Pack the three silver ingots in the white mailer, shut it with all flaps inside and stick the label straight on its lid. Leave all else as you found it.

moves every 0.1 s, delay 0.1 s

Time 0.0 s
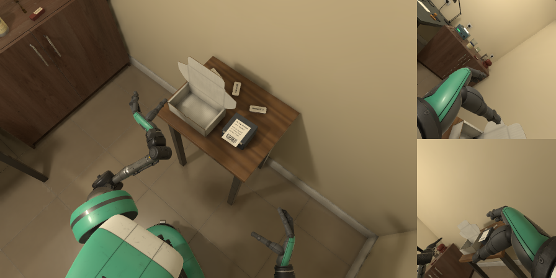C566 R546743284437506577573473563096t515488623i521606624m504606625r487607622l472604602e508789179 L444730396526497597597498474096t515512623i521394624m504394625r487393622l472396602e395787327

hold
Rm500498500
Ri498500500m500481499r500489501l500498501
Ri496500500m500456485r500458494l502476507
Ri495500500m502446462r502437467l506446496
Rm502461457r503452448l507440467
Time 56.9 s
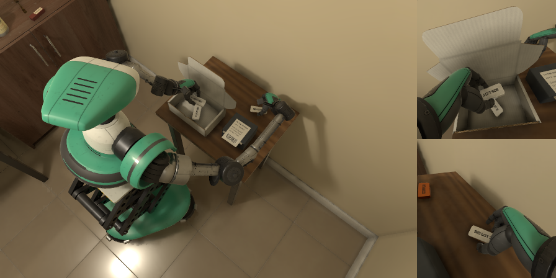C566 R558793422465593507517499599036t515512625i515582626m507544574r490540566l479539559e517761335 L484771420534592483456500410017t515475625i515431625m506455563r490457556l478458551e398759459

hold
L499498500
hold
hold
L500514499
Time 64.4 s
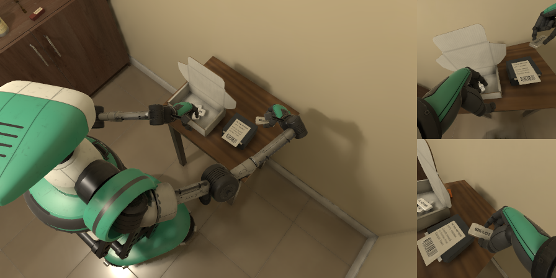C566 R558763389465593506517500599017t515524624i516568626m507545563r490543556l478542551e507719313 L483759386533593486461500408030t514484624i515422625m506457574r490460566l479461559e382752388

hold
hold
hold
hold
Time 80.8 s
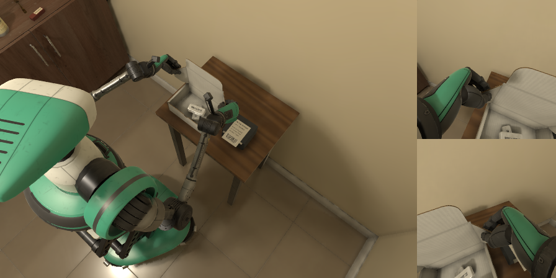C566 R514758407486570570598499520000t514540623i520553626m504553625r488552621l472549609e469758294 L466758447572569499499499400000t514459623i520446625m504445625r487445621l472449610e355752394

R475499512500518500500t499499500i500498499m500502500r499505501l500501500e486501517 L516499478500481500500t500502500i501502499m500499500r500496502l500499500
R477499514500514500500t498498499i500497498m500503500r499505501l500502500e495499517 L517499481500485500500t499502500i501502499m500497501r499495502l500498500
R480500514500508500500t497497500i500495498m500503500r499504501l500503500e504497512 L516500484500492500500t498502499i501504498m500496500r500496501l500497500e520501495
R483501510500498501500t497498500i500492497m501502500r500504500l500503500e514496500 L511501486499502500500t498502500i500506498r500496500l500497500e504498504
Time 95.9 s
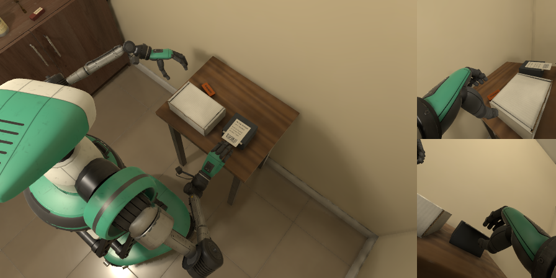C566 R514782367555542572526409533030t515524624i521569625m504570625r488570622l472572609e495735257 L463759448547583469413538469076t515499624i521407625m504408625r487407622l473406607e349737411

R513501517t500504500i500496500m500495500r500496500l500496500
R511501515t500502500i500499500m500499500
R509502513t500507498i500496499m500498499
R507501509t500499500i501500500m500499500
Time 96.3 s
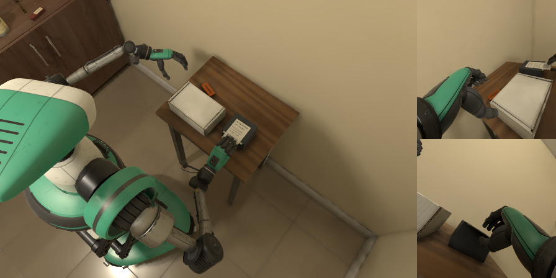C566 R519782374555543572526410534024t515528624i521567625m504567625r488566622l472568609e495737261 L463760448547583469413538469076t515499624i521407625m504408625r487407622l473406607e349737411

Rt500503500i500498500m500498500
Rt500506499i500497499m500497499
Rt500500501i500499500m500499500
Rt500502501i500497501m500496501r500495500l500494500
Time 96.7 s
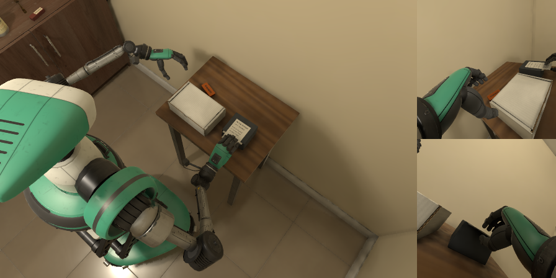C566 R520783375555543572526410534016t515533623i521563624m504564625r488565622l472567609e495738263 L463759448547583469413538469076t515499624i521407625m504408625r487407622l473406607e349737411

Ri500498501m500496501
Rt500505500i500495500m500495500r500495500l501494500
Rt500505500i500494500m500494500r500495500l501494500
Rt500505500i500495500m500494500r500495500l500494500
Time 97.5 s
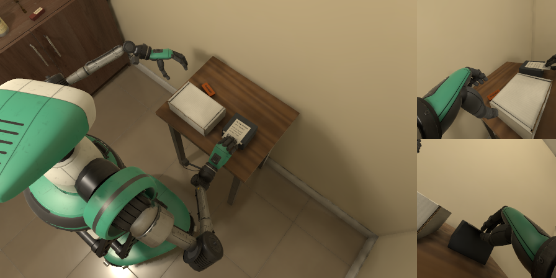C566 R520782375555543572526410534001t515538625i521554626m504554627r488553622l472554610e495738262 L463759448547583469413538469076t515499624i521407625m504408625r487407622l473406607e349737411

Rt501509496i499496498m500497498
Rt501512495i499495497m500496498r500498499
Rr501497498
Rm500496498l500499500
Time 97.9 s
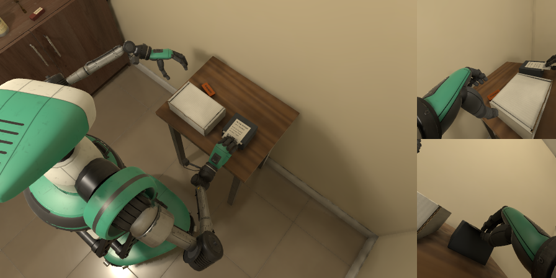C566 R520782375555542572525409534000t515540624i520553625m504554626r487551622l472551610e495738263 L463759448547583469413538469076t515499624i521407625m504408625r487407622l473406607e349737411

hold
Rr500498499
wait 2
R498496497
R495490494500501500500
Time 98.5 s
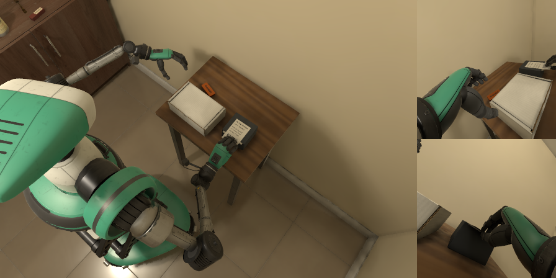C566 R520782375555542572525409534000t515541624i520554625m503554625r487552622l472550610e495738263 L463759448547583469413538469076t515499624i521407625m504408625r487407622l473406607e349737411

R492481491
R493470490
R494460492
R495455496
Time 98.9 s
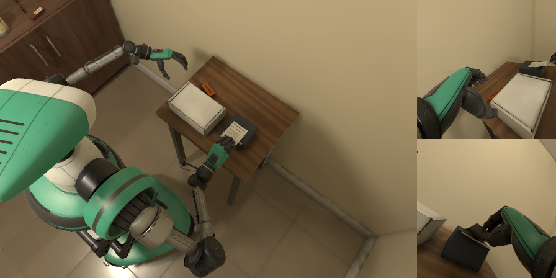C566 R518773372556543571526410534000t515542623i520554625m504553625r488550621l472550610e497734258 L463759448547583469413538469076t515499624i521407625m504408625r487407622l473406607e349737411

R491459506
R485468516t500508497i500494498m501497499e504499505
R476481530500501500500e496518519
R469492540e488533530
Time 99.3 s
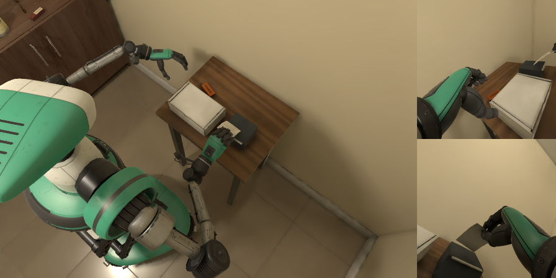C566 R513759375556543571526410534000t515542623i521553625m504553625r488550621l472550610e499728255 L463760447547583469413538469076t515499624i521407625m504408625r487407622l473406607e349737411

R465498546500501500500e482540539
R464500546500501500500e479538543 L502501499500500501500
R464499546501502500500e477533545 L514503495501501503500
R464499546e475528547 L528505491502502504500
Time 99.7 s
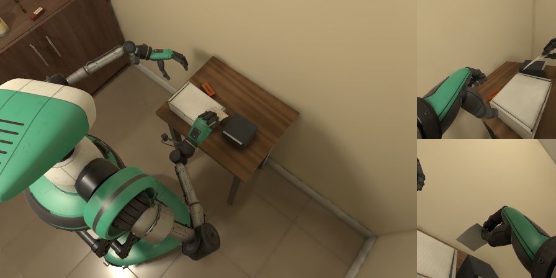C566 R499757394558543570527410534000t515542623i521553625m504553625r488550621l472550610e493743270 L463760447546583470412537469076t515499624i521407625m504408625r487407622l473406607e349737411

R464500546500501500500e474523548 L536507489502502505500
R466501545500501500500e474518547 L537507488502502506500
R471505538 L536507488503502506500
R478512528 L535507488503501505500
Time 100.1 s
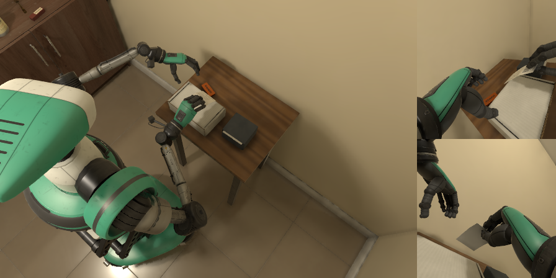C566 R485758412559542568527409532000t515542623i521553625m504553625r488550621l472550610e482753289 L477763443539587470409531473076t515499624i521407625m504408625r487407622l473406607e361736413

R487520513 L533507488503501505500
R493526501 L531508488502501505500
R495525493 L526508487502501503500
R494521491 L522509486
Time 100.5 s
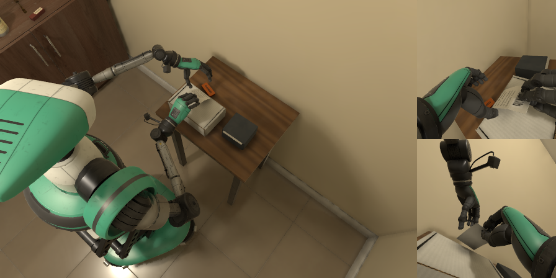C566 R480766417559542569527409532000t515542623i521553625m504553625r488550621l472550610e476755297 L490766438532591472406525476076t515499624i521407625m504408625r487407622l473406607e374734413

R493517492 L518509486
R493514494 L515509487e511500496
R496509496 L509506492
L504502497
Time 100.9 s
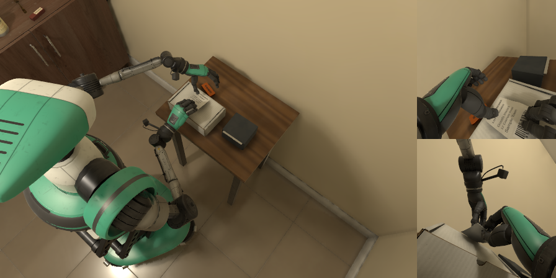C566 R477773414559542569527409532000t515542623i521553625m504553625r488550621l472550610e474756296 L497770433531591473406526477076t515499624i521407625m504408625r487407622l473406607e381734411

hold
hold
hold
R499500500500501500500 L501504499
L502508498
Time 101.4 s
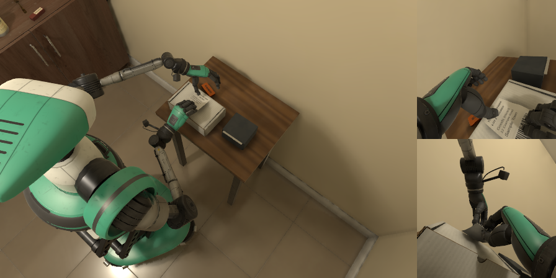C566 R477773414559542569527409532000t515542623i521553625m504553625r488550621l472550610e474756296 L498770433532591473406526477076t515499624i521407625m504408625r487407622l473406607e382734411

R500501501500501500500 L503510497499499500500
R501502501 L503509498
R501502501t500507498 L502510498
R501502501 L501511499
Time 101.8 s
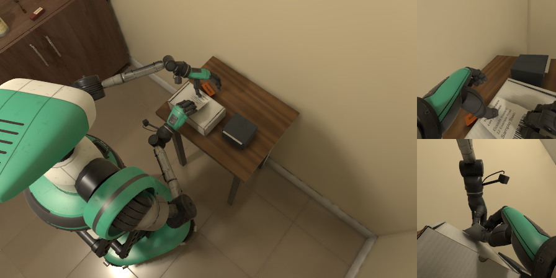C566 R477774414560542568528409532000t515542623i521553625m504553625r488550621l472550610e473757296 L499774432532591472406526475076t515499624i521407625m504408625r487407622l473406607e383735409

R500501501 L500511500
L500510500
hold
L499508499
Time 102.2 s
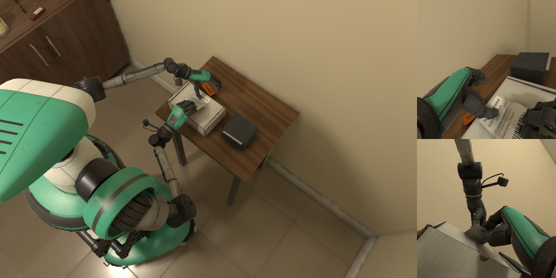C566 R477774414560542568527409532000t515541624i521552625m504553626r488550621l472550610e473757297 L499777432532591472407526475076t516499624i521407625m504408625r487407622l473406607e384736408

hold
Lt498501500
Lt497501500
Rt500504498i500498499m500498499
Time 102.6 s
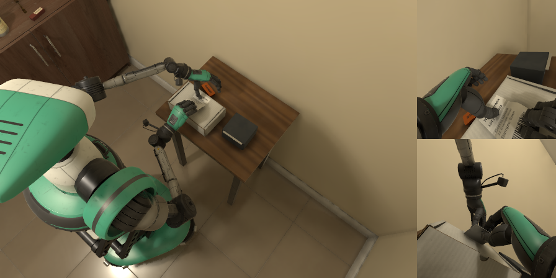C566 R477774414560542568528409532000t515541624i521552625m504553626r488550621l472550610e473757297 L499777432531591472406525476076t517498624i521407625m504408625r487407622l473406607e384736408

Rt499500500i500500501m500499500
Rt500499500i500501500m500501500r500501500l500501500
Rt500498500i500502500m500502500r500502500l500502500 Lt496501500
Rt500498500i500503500m500503500r500503500l500503500
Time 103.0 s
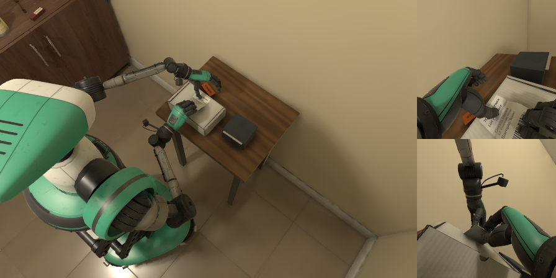C566 R477774414560542568528409532000t515540624i521553625m504554626r488550621l472551610e473757297 L499777432531591472406525475076t516498624i521407625m504408625r487407622l473406607e384736408

Rt500497500i500504500m500503500r500504500l500504500 Lt496502500
Rt500491500i500508500m500509500r500511500l500511500 Lt496502500
Rt500489500r500511501
Rt500490500i500505500r500508501l500506500 Lt495502500
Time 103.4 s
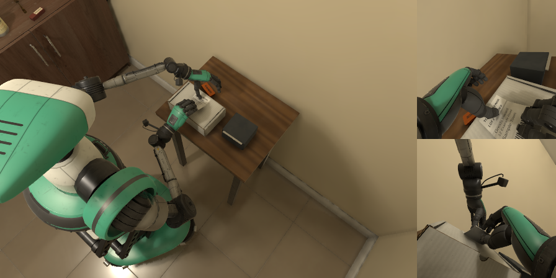C566 R477774414560542568528409532012t515533624i521560625m504561626r488559621l472559610e473757297 L499777432531591472406525475076t516498625i521407625m504408625r487407622l473406607e384736408

Rt500493500l500506500
R501500500497500502500i500501500l500504500 Lt495502499
R501499500493500506500t500499500r500501500
R500498500490500509500t500501500
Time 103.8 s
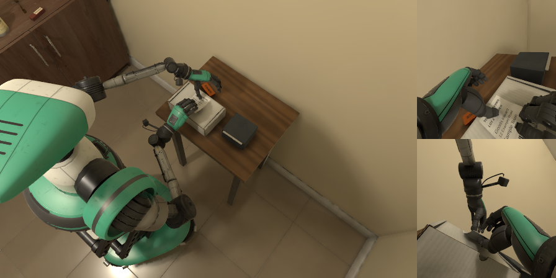C566 R477774414559545567529411534024t515525624i521563625m504564626r488564622l472566610e473757296 L499777432531591472406525475076t516498625i521407625m504408625r487407622l473406607e384735408

R500497500489500510500t499502500 Lt495502499
R499497499489500510500t499503500e501500497
R498497498489500510500t499503500
R496497497490500508500t499503500
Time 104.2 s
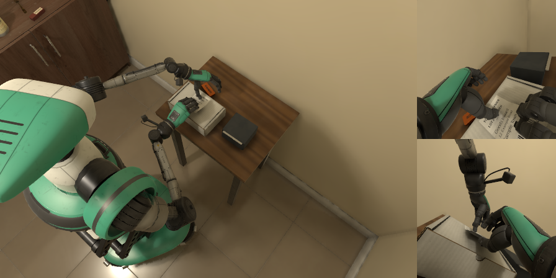C566 R478774414552562559541421547022t516527624i521563625m504564626r488564622l472566610e473757294 L499777432531591472406525475077t516499624i521407625m504408625r487407622l473406607e384736408

R494498495492500506500
R492498493496500504500t498501500 Lt494501500
R489497490
R491498490
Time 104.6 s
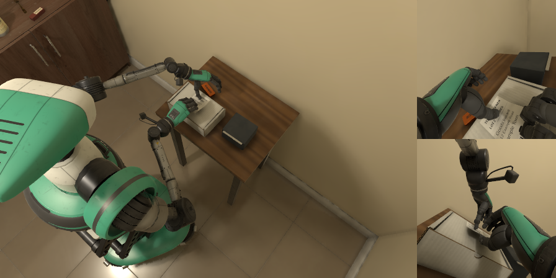C566 R475774412547570553546429553019t515530625i521563625m504564626r488564622l472566610e473757294 L499777432531591472406524475078t517500624i521407625m504408625r487407622l473406607e384736408

R496500495499500500500 Lt493500500
hold
Rt501500500
hold
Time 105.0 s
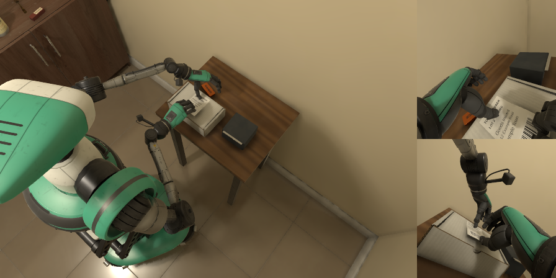C566 R473774409547571552546429554019t514530625i521563625m504564626r488564622l472566610e472758291 L499777431531591472406525475077t515500624i521407625m504408625r487407622l473406607e384736408

hold
Lt493499500
R501501502
hold
R501501502 L499508501t493499499
hold
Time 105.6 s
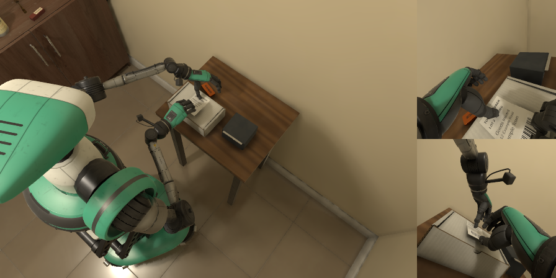C566 R474774410547571552546429554019t515530625i521563625m504564626r488564622l472566610e472758292 L499777431531591472406525475077t515499625i521407625m504408625r487407622l473406607e384736408

R501501501
hold
R502500499 L499506500
R504495486 L497500499
R508489473 L495493496
